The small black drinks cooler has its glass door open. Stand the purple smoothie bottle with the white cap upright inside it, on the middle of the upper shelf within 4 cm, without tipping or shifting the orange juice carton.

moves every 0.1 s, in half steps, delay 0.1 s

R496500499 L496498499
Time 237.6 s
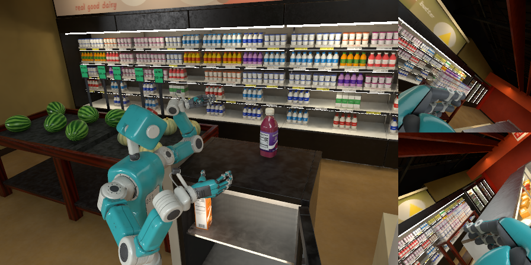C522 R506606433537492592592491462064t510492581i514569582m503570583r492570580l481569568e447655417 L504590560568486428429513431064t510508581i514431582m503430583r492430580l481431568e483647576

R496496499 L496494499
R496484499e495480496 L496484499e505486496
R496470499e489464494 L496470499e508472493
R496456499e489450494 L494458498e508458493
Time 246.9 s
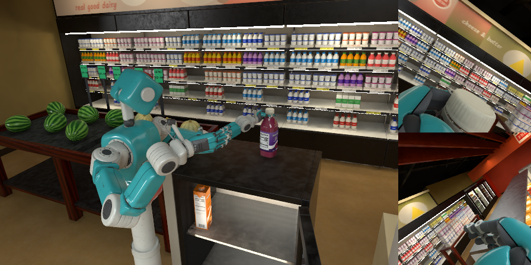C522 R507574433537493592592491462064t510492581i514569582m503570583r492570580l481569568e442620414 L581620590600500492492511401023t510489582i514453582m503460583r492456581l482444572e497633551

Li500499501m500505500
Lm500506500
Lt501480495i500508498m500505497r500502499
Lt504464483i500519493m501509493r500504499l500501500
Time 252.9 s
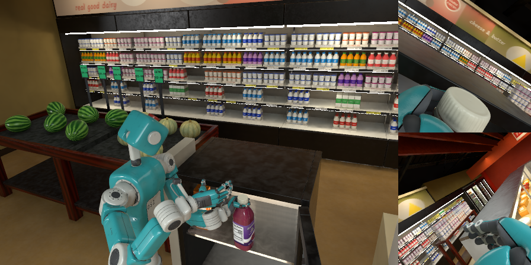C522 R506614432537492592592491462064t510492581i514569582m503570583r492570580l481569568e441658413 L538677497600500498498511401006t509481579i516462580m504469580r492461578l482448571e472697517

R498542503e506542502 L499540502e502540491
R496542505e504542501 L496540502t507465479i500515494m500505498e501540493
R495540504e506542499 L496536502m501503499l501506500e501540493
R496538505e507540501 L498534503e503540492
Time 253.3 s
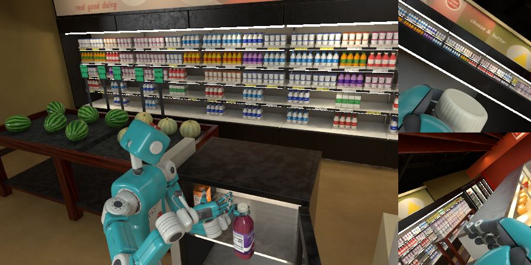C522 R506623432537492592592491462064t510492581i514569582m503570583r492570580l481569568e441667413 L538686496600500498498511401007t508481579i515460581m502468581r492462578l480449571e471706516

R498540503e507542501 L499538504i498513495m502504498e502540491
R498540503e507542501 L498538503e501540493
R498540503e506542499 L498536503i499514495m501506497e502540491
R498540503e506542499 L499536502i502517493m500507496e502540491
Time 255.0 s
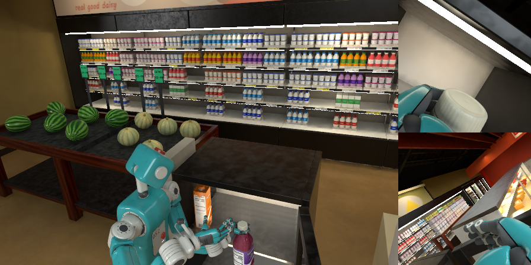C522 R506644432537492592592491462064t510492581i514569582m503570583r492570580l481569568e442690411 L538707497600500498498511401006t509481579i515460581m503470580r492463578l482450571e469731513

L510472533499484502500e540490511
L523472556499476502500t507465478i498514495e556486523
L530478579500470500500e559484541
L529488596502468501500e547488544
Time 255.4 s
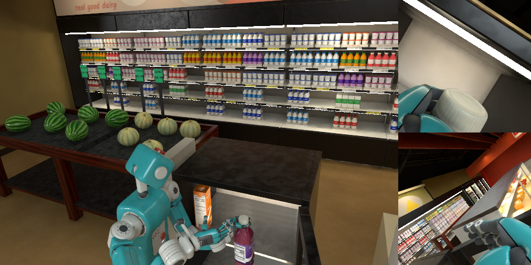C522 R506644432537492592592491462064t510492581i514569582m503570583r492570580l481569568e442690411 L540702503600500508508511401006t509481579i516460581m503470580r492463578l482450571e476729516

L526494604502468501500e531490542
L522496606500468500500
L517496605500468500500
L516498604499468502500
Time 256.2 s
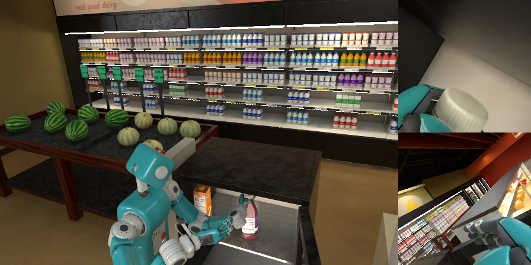C522 R506644433537493592592491462064t510492581i514569582m503570583r492570580l481569568e442690411 L550701547585500552552511415006t510481580i517460581m503470579r492463578l483450571e486725532

L510496591500474503500
L507498579499478502500
L504498564500480500500i496515494
L501502551500484500500
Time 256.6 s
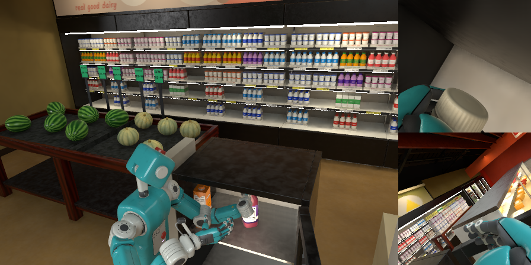C522 R507644433537493592592491462064t510492581i514569582m503570583r492570580l481569568e442690411 L553702567574500567567511427006t511481580i517460581m503470579r492463578l483450571e491721538

L501504538499488502500
L501508528499492502500t507465478i502517493
L498512516
L497514508498498499500r501504498l501504500
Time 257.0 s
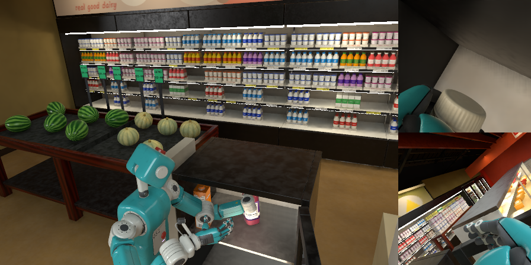C522 R507644433537493592592491462064t510492581i514569582m503570583r492570580l481569568e442690411 L554703576567500574574512433005t511480579i511460581m503471579r492464577l481453571e494718540

L496512502
L496506499
L494502498499500502500
L496502499
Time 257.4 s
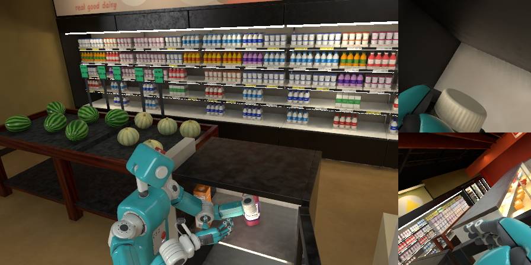C522 R506644433537492592592491462064t510492581i514569582m503570583r492570580l481569568e442690411 L554706577566499575574511434005t512480579i511461580m503471579r493464577l482453571e494717541

hold
hold
L497504500498500499500t501480492i502508498m500503499r500502499l499502500
Lt499500500i500501500m500501500r500501500l500499500
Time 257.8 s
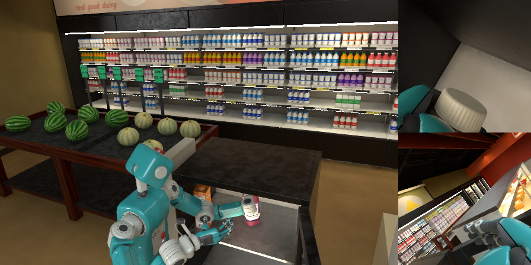C522 R506644433537492592592491462064t510492581i514569582m503570583r492570580l481569568e442690411 L554706577566500575574512434005t513480579i511461580m503471579r493464577l483453571e494717540

Lt499502500i499498500m500498500r500498500l500497500
Lt500502500i499497500m500496500r500496500l500495500
Lt499507500i499489501m500484501r500487501l499490500
Lt498522501i499474502m499469503r500471501l499484498
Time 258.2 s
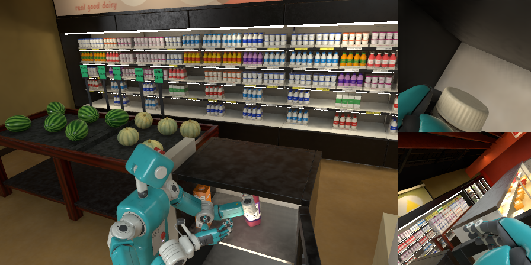C522 R506644432537492592592491462064t510492581i514569582m503570583r492570580l481569568e442690411 L554707577566500575574512434012t513485580i511458581m503469579r493462578l483451571e494717540

Lt497528498i501476501m499467503r500472502l499485497
Lt497524496i502486500m500477502r499483501l499489496
Li503495499m501488500r499493500
Lt499504498r499497500
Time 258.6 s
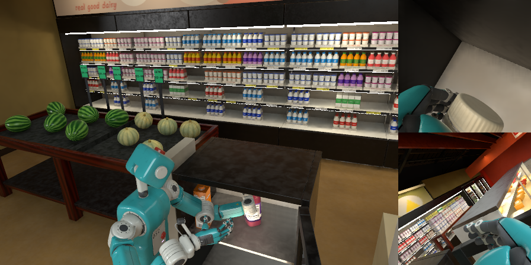C522 R506644433537492592592491462064t510492581i514569582m503570583r492570580l481569568e442690411 L554707577566500575574511434064t511512579i511432582m502435583r492433580l482433569e494717540

Lt499498500r500498500
Lt499495502i501499500m500499500
Lt500493503m500499500
Lt500492504
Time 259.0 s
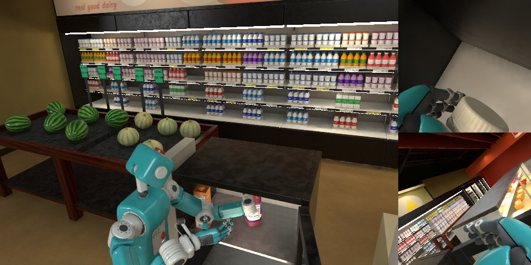C522 R506644433537492592592491462064t510492581i514569582m503570583r492570580l481569568e442690411 L554707577566500575574511434064t510513578i514431582m503431583r492430580l481431568e494718540

Lt500492503
Lt500492503
Lt500493502
hold
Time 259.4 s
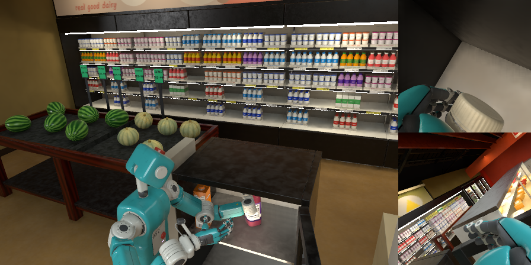C522 R506644433537492592592491462064t510492581i514569582m503570583r492570580l481569568e442690411 L554707577566500575574511434064t510505582i514431582m503430583r492430580l481431568e494718540

hold
L496500502t501499500
L496502502
L496502499t500501499
L496502499t500501499
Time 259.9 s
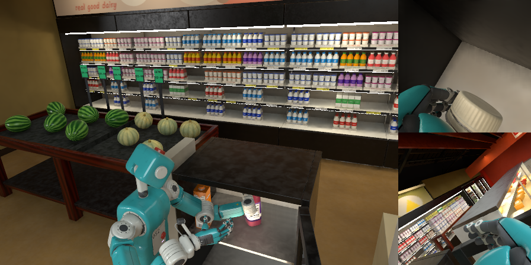C522 R506644433537492592592491462064t510492581i514569582m503570583r492570580l481569568e442690411 L554707577566500575574511434063t511503582i514431582m503430583r492430580l481431568e494718540

Lt499501499
L494502501t499501500
L494502498t498500500
L487500490
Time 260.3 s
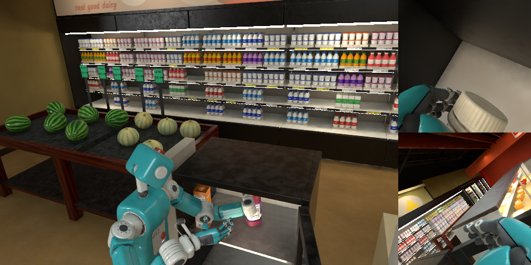C522 R506644433537492592592491462064t510492581i514569582m503570583r492570580l481569568e442690411 L554708577566500575574511434064t511506581i514431582m503430583r492430580l481431568e494718540

L478498480
L464498465t499498500
L449500448
L439500435498500499500
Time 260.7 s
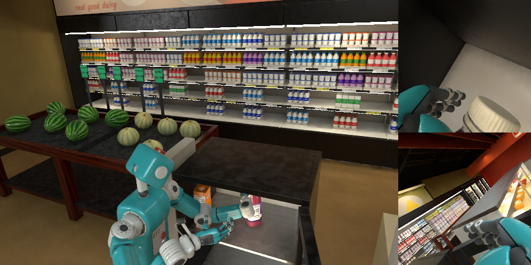C522 R506644433537492592592491462064t510492581i514569582m503570583r492570580l481569568e442690411 L550708573566500575574511434064t511506581i514431582m503430583r492430580l481431568e490721539

L436498430498502499500t499500500e460534461
L438498426500506500500t500502500e459532455
L442498422501510498500t500503500
L449498422500514497500
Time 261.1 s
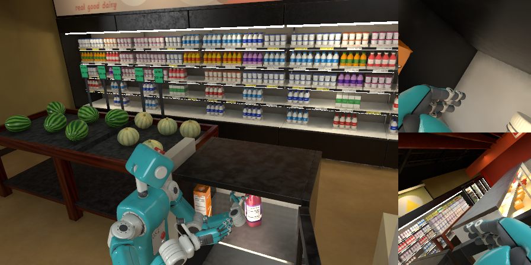C522 R506644433537492592592491462064t510492581i514569582m503570583r492570580l481569568e442690411 L538708558568501573573511432064t510505581i514431582m503430583r492430580l481431568e481729533

L455498424498518499500
L466500436500518500500
L477500454500514500500
L488500476500508500500
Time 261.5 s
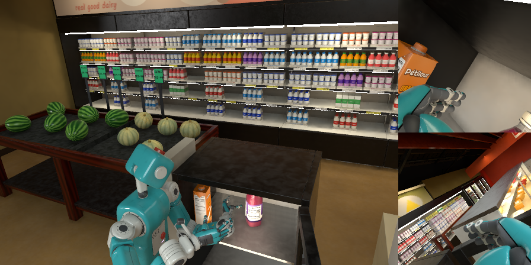C522 R506644432537492592592491462064t510492581i514569582m503570583r492570580l481569568e442690411 L529708542576500565565510424064t510508581i514431582m503430583r492430580l481431568e473732527

hold
hold
hold
hold
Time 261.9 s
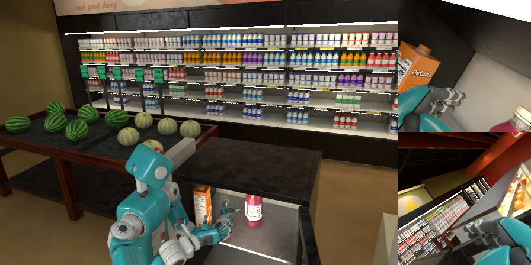C522 R506644432537492592592491462064t510492581i514569582m503570583r492570580l481569568e442690411 L528708538578500562562510422064t510508581i514431582m503430583r492430580l481431568e471733525

hold
L499500504
L501500506
hold
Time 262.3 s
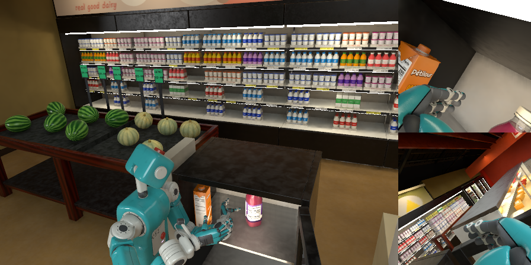C522 R506644432537492592592491462064t510492581i514569582m503570583r492570580l481569568e442690411 L528708538578500562562510422064t510508581i514431582m503430583r492430580l481431568e471733525

hold
hold
hold
hold
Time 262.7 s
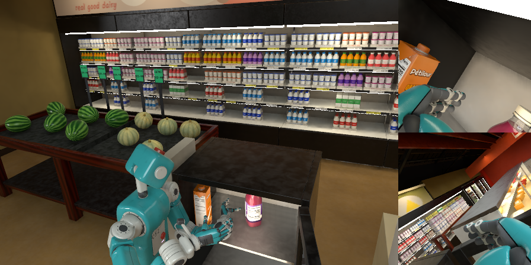C522 R506644432537492592592491462064t510492581i514569582m503570583r492570580l481569568e442690411 L528708539578500562562510422064t510508581i514431582m503430583r492430580l481431568e471733526

L499500502
hold
hold
hold
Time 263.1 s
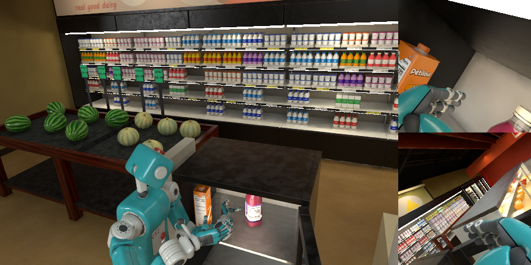C522 R506644432537492592592491462064t510492581i514569582m503570583r492570580l481569568e442690411 L528708539578500562562510422064t510508581i514431582m503430583r492430580l481431568e471733525

hold
hold
hold
hold
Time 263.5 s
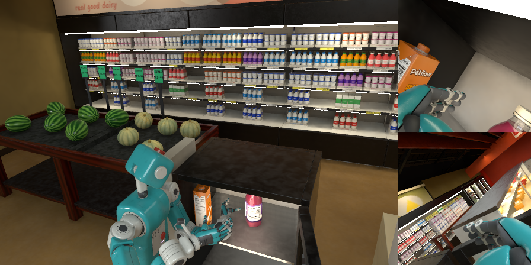C522 R506644432537492592592491462064t510492581i514569582m503570583r492570580l481569568e442690411 L528708539578500562562510422064t510508581i514431582m503430583r492430580l481431568e471733525

done
